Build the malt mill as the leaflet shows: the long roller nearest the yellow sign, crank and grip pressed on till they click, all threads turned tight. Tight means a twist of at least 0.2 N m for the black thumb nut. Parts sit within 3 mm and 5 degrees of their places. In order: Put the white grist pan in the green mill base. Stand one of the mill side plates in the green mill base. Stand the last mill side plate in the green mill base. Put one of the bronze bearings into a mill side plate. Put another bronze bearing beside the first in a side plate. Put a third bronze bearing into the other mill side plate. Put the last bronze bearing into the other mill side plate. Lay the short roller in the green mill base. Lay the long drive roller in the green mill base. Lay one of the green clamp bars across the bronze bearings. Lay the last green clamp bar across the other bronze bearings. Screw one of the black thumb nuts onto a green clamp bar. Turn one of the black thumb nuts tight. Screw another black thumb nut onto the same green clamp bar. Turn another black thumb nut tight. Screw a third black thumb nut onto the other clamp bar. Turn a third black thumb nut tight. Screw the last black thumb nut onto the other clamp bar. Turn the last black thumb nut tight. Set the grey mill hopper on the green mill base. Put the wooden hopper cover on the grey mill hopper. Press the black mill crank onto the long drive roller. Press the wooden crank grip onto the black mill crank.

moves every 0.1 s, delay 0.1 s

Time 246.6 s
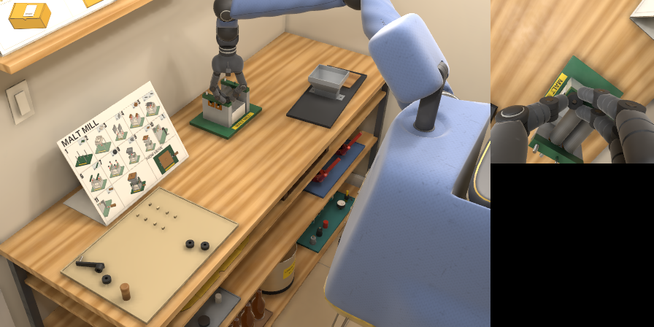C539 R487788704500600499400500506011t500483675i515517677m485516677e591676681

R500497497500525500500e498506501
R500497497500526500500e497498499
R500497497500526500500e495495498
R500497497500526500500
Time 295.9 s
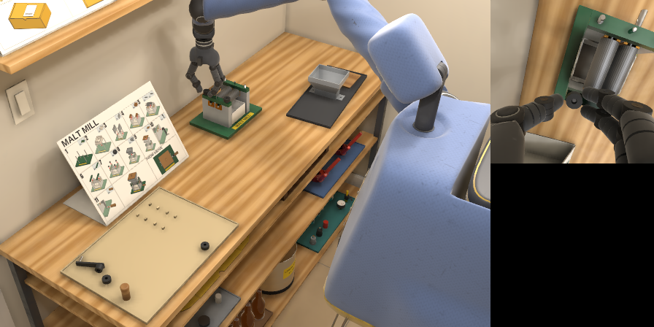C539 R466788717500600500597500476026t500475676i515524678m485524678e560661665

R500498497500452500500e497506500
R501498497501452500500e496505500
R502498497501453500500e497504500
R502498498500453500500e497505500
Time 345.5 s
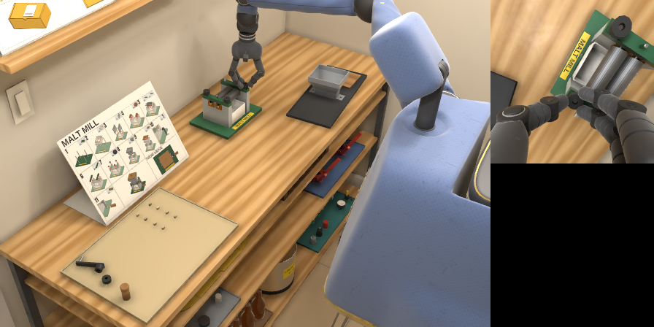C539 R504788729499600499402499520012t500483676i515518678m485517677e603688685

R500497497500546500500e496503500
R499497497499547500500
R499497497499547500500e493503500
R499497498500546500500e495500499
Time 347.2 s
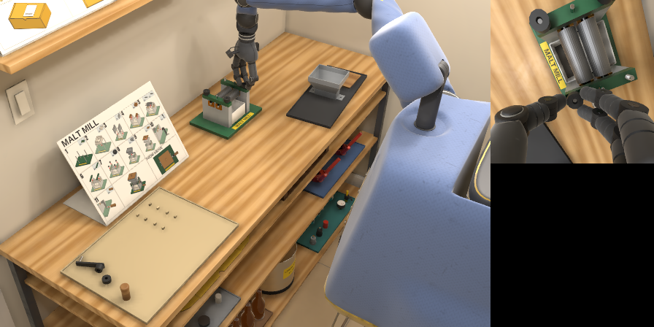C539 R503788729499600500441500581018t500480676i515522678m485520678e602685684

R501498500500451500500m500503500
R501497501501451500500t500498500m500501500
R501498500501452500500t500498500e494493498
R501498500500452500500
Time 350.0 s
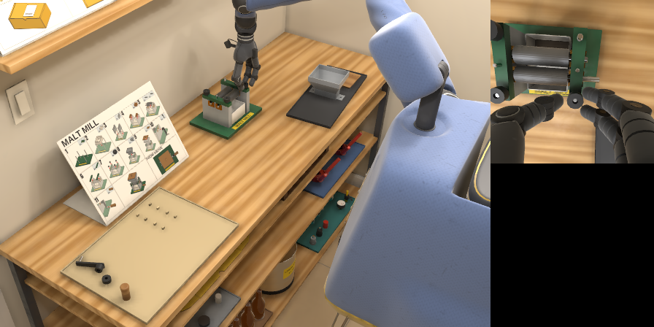C539 R502788728500600500550500587026t500475676i515524678m485524678e593659676

hold
hold
Rt500507501i500495500m500493501e499509503
Rt500509501m500490501
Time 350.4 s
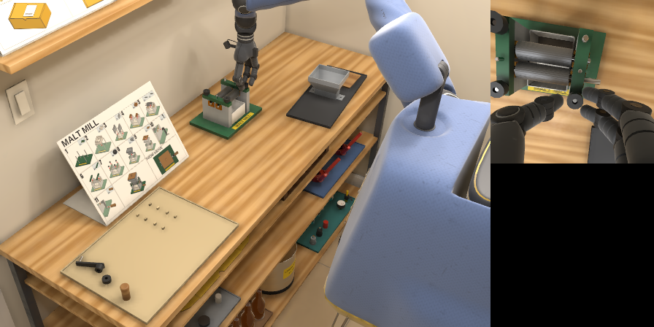C539 R502788728500600500547501588026t500475676i515524678m485523678e593659676

R501499499t500505500i500495500m500495500e499510503
R501499499t500504499i500494499m500499499
Rt500505498i500497499m500495498
Rt500512496i500494498m500490497
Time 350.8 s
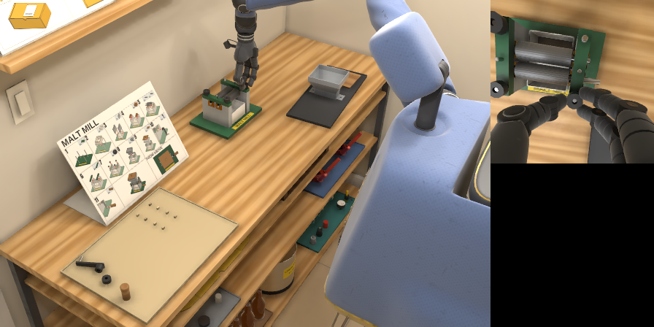C539 R502788729500600500547501588015t500481677i515519678m485518678e594661677

Rt500515494i500491496m500488496
hold
R500498499500510500500t500513495i500492497e500511503
R500498499500529500500t500512495
R500498499500543500500
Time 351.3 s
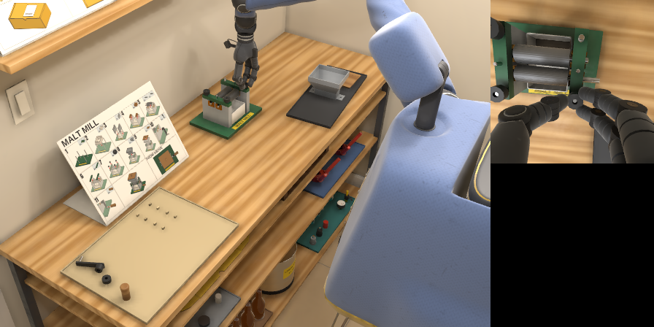C539 R502788728499600500557501582012t500483677i515519678m485517678e595663678

R500498500500548500500t500514494i500491497m500489496
R500498500500550500500t500515494i500490497m500488496
R500498500500550500500t500517493i500489496m500486495
R501498500500551500500
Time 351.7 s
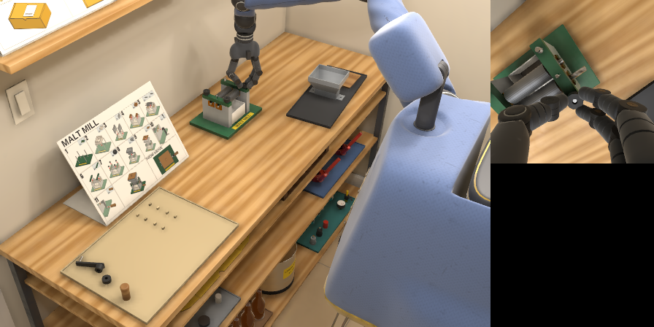C539 R502788729500600500597500524012t500483677i515518678m485516678e597669680

R501498500499551500500m500487495e498514503
R502498500499550500500t500516493
R502498499500546500500e495507501
R502498499500544500500
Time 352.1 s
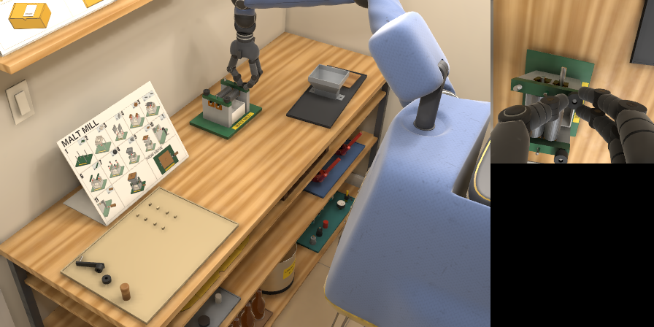C539 R502788730499600499587500451011t500483677i515518677m485516678e598675682

R502497499500545499500
R502498499499547499500
R502498498500548500500e497510502
R503497498500548500500
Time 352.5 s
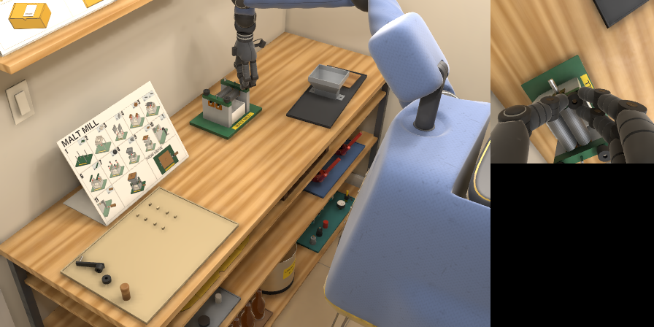C539 R502788730500600499535500406012t500483677i515518677m485516678e599678683

R503497498500548500500
R502498497499548500500
R502498497499548500500
R502497497499548500500e496508501
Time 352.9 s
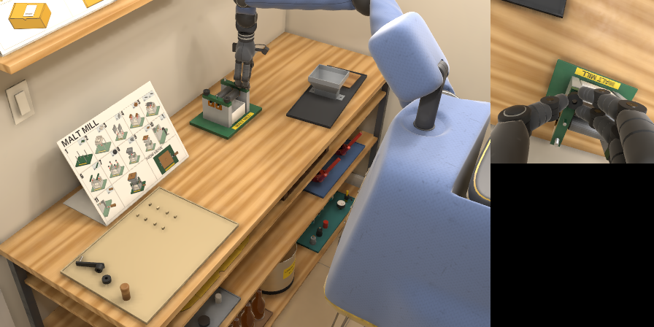C539 R503788730499600500464499407011t500483677i515518677m485516678e600682684

R502497497499548499500
R501497496500548499500
R501498496500544500500e496507501
R501497496500535500500e496494498
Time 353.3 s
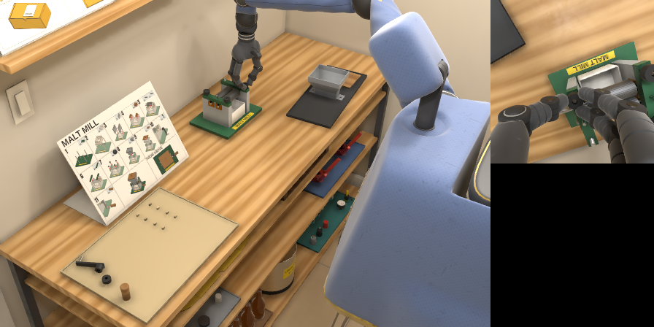C539 R503788730500600500411500454011t500483677i515518677m485516678e601685684

R501497497500528500500e494488497
R500497497500526500500e493489497
R500497497499526500500e494491497
R500497497499526500500e494492497
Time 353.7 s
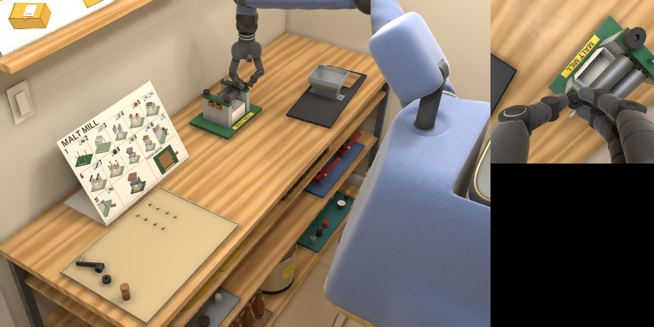C539 R503788730500600500400500497011t500483676i515518677m485517678e601681684

R500497497500526500500t500515494i500491497m500488496
R500497497500526500500t500516493m500487495
R500497497500526500500i500490496m500486495
R500497497500527500500e495506501
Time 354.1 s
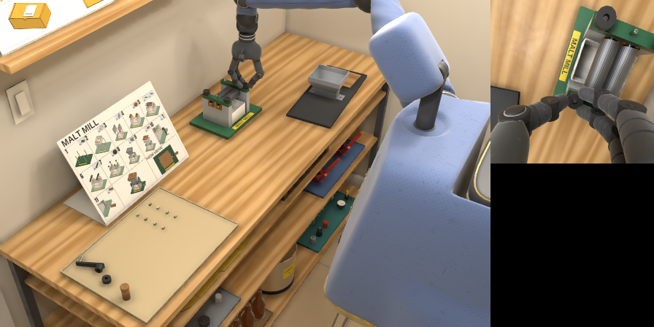C539 R503788729500600499406500535012t500483676i515518678m485517678e601679683

R500497497500527500500e494502500
R499497497500526500500e494496498
R500497498500523500500
R500497498500517500500
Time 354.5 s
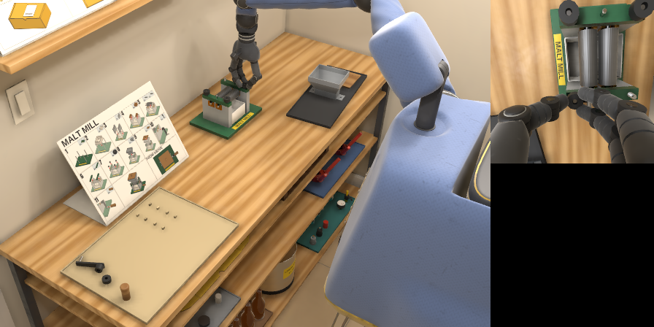C539 R503788729500600500427500568012t500483676i515518677m485518679e601679683

R500497498500512501500
R501498499500500500500
R501498499
hold
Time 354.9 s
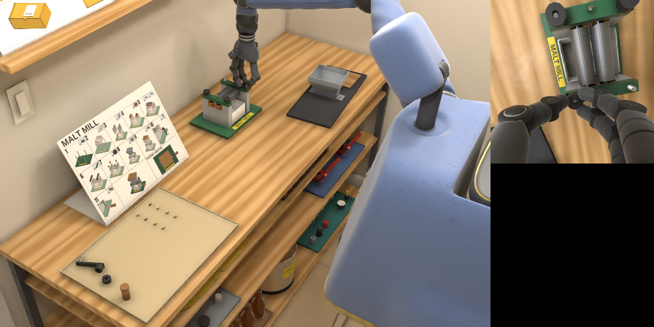C539 R503788729500600500432500574012t500483676i515518677m485518679e601680683

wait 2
Rt500515494i500492497m500486495
Rt500507498i500496499m500494498
Rt500499500i500501500m500501500
Rt500498500i500502500m500502500
Rt500497500i500503500m500503500
Rt500497500i500504500m500503500
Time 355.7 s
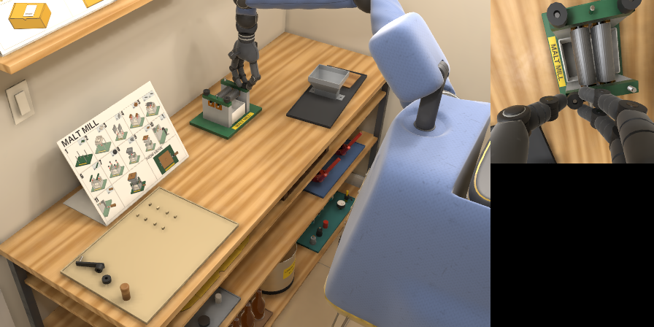C539 R503788729500600500433500574016t500481677i515519678m485520679e601679683

Rt500491499i500510500m500509499
Ri500511500m500507499
Rt500495500i500507500m500504499
Ri500500501m500501500
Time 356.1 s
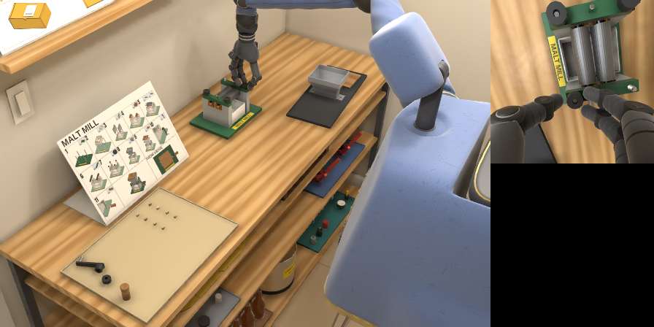C539 R503788729500600499433500574031t500473676i515528678m485526678e601679683

Ri500497500
Ri500497500
hold
R500494497500499500500
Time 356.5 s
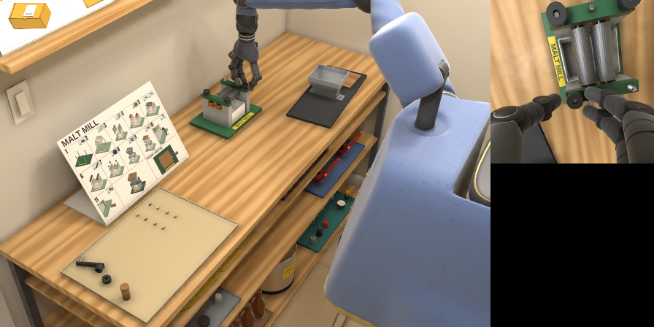C539 R503788729500600500433500574033t500472677i515528678m485528678e601679683

R499487496
R495479487500496500500e495489497
R490474475500493500500e493478494
R482475461501488500500e491477493
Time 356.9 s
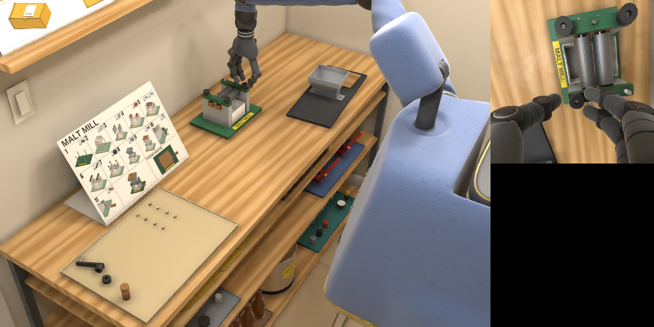C539 R502782725500600499430500571033t500472677i515527678m485528678e601677683

R477481449500484500500e488484494
R475488443500482500500e485490495
R473493440500481500500e481494495
R473497440499481500500e478495494
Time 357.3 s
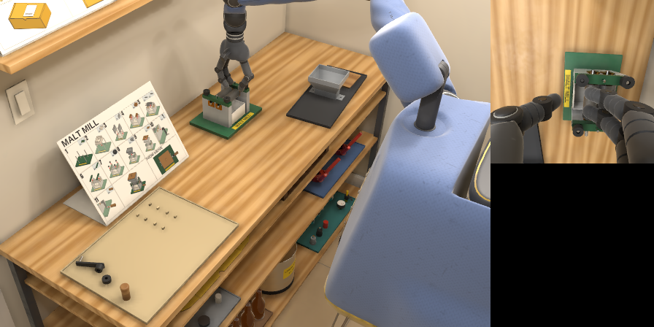C539 R492775703500600501415499552033t500472677i515527678m485528678e598668680

R472499439499481500500e474495493
R473501439499481500500e473497493
R473503439499480500500e470498492
R473504440499481500500e468499491
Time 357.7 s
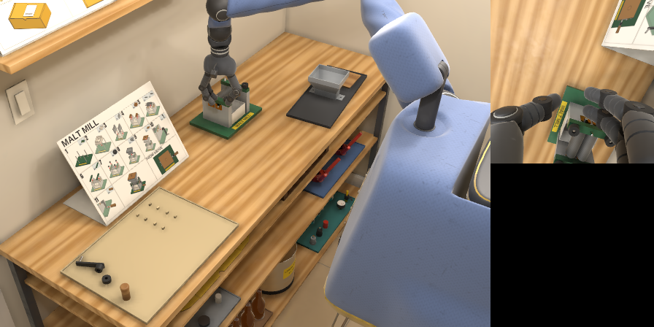C539 R480776677500600500403500526033t500472677i515527678m485528678e588664677

R473505440499481500500e465500489
R473506439500481500500e465500488
R473507439500481501500e463501486
R473507440499481501500e462501484
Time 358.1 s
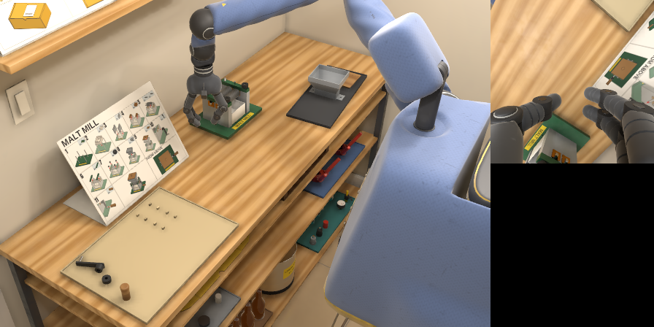C539 R469779651500600501400500497033t500472677i515527678m485528678e573662671

R473508440499481500500e460502482
R473508440499481500500e459502480
R474509440500481500500e458504478
R474510441500481501500e458505476
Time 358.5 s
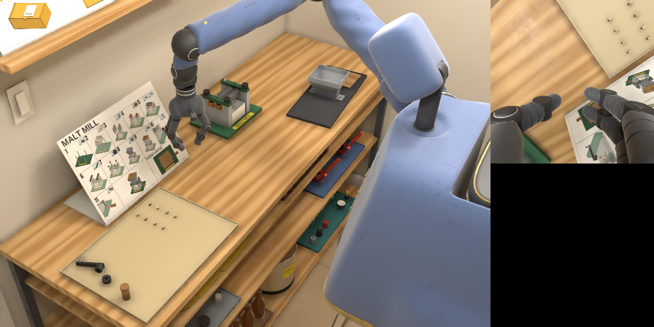C539 R457783625501600500405501468033t500472677i515527678m485528678e555661663

R473510440499481501500e459505474
R474509440499481500500e458505471
R474510440500482500500e458507469
R473511440500482501500e458507466
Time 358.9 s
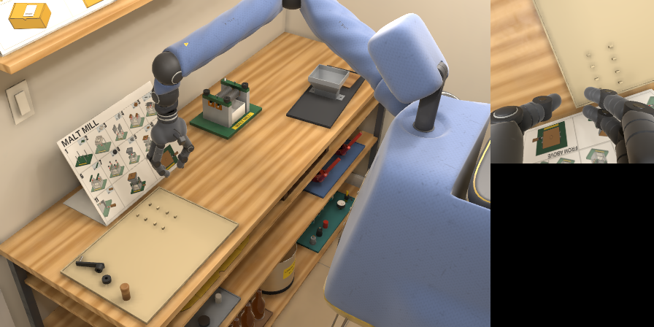C539 R445788600501600500418501442033t500472677i515527678m485528678e537662650

R473512441500481501500e460507464
R474511441500481501500e461515465
R474511441499481501500e462518464
R474512441499481500500e463514459
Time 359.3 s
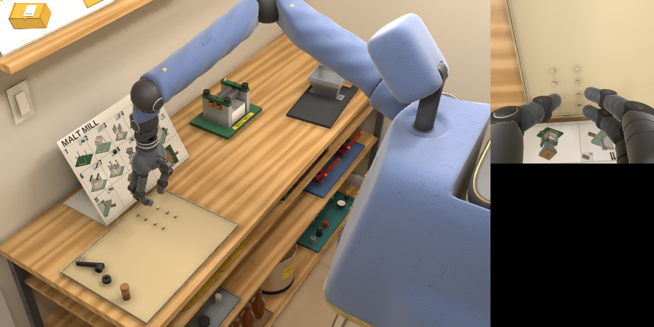C539 R434794574500600500438500422033t500472677i515527678m485528678e519665634

R474513441500482500500e463511453
R474513441500482501500e466510451
R474512440500481501500e468511449
R474512442500481501500e470513448
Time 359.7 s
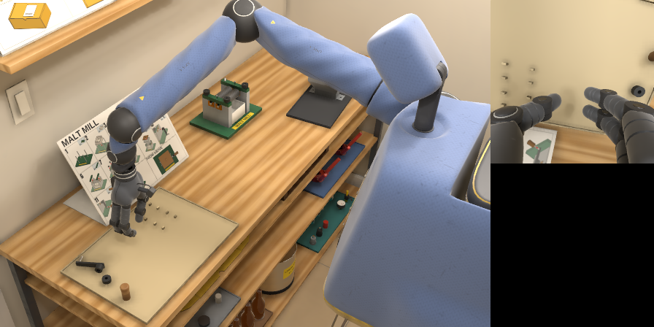C539 R422800548501600500462500407033t500472677i515527678m485528678e503670613

R474513441500482501500e472513445
R477513447500484501500e477512448
R481510455500486501500e482511455
R486506468500490501500
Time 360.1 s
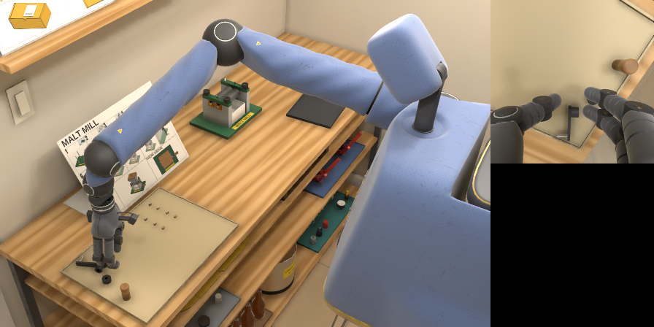C539 R412806525501600500488500401033t500472677i515527678m485528678e491674589

R491503480500493501500
R496502490
hold
hold
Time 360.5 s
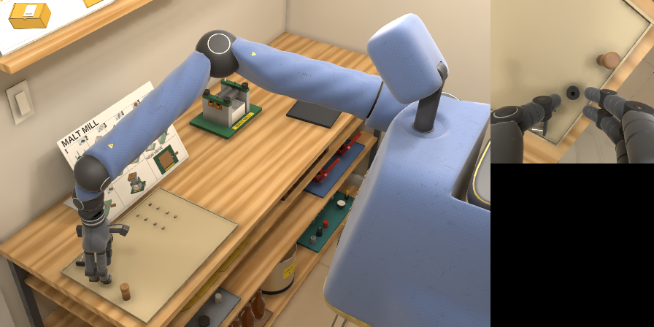C539 R408808517501600500496500400033t500472677i515527678m485528678e488676578

hold
hold
hold
R502499501
hold
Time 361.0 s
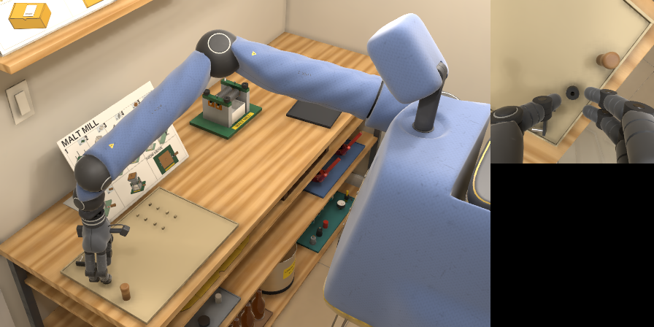C539 R408808517500600500496500400033t500472677i515527678m485528678e488676579

hold
hold
R500503500
R500507500
R500514500
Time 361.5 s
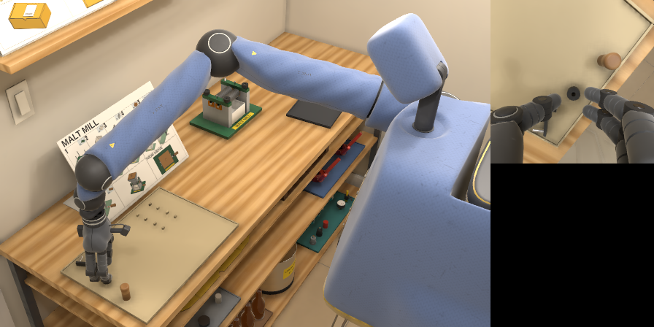C539 R408808517500600500496500400033t500472677i515527678m485528678e488677579

R501517500
R501515500500499501500
R501510500
R501504500
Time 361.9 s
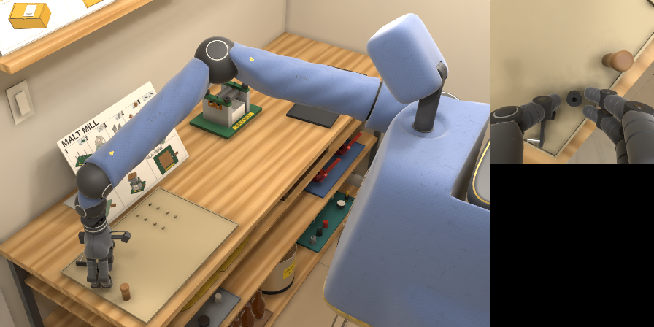C539 R408815518500600500497500400033t500472677i515527678m485528678e487682579

hold
hold
Rt500509500i500492500m500491500
Rt500502500i500499500m500499500
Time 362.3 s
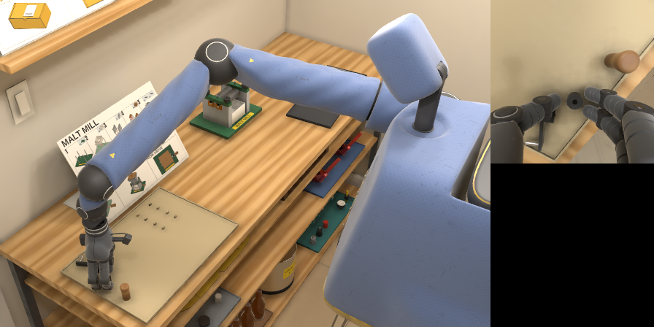C539 R408816518500600500497500400032t500472677i515527678m485527678e487682579

Rt500506498i500495499m500495499
Rt500505500i500495500m500495500
Rt500504500i500496500m500495500
Rt500503501i500496501m500496501
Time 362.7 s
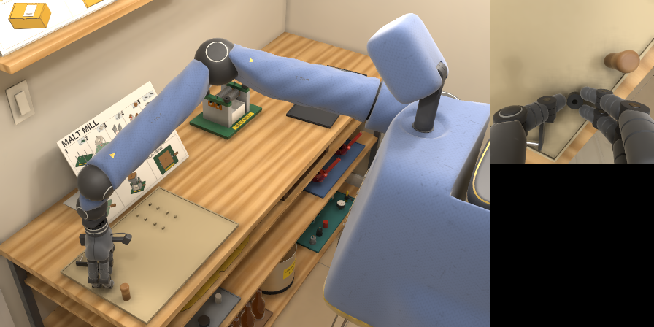C539 R408816518500600500497500400018t500480676i515520678m485521678e487682579

Rt500501500i500499500m500499500
Rt500505498i500496498m500496498
Rt500510496i500492497m500492497
Rt500513494i500491496m500490496
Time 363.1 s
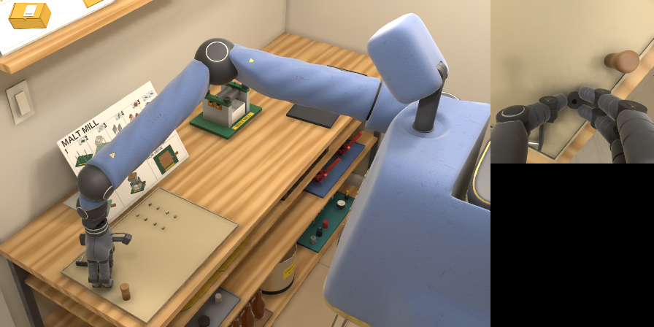C539 R408816518500600500497500400014t500481676i515519678m485518678e487682579

R501496500t500512495i500491497
R502490500i500490497
R503480506500498500500e503486502
R506470514500495500500m500493498e508475510
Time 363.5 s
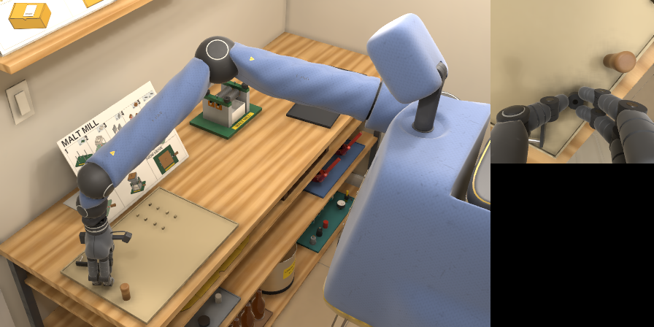C539 R408814518500600500497500400011t500483675i515518678m485516677e487681580

R510464527500491500500
R515464540500487499500
R518467550500484499500
R519472555500482500500e525470539
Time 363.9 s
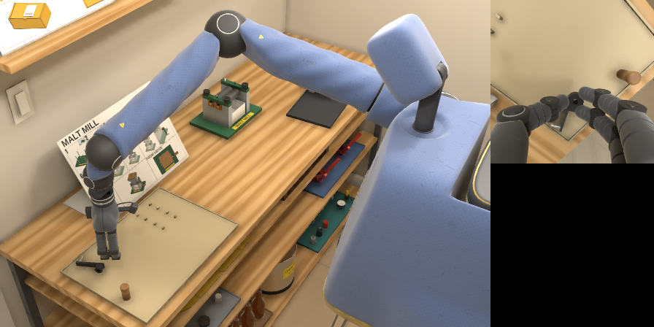C539 R413799532500600500513500401011t500484675i515519678m485515677e493668589

R520476557500481499500e527471537
R521479557500481499500i500489496e527475535
R521483558500481499500e528478534
R520485557500480499500e528480531
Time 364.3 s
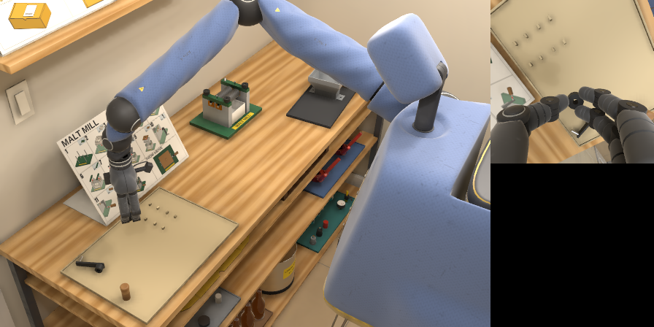C539 R421790557499600500541500409010t500484675i515519678m485515677e505654606

R520486558501480499500e528481529
R521488557501481500500e528490533
R521489558500481500500e529499538
R521490559500480499500t500511496i500488496m500496499e530508542
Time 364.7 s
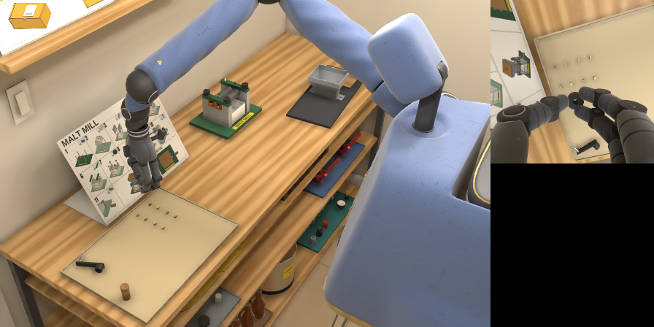C539 R430785583499600500566500425010t500484675i515519678m485514677e519646621

R521490559501480499500e530510540
R521492558501480500500e530511538
R521492557501480500500e530514537
R521493558501480499500e529512532
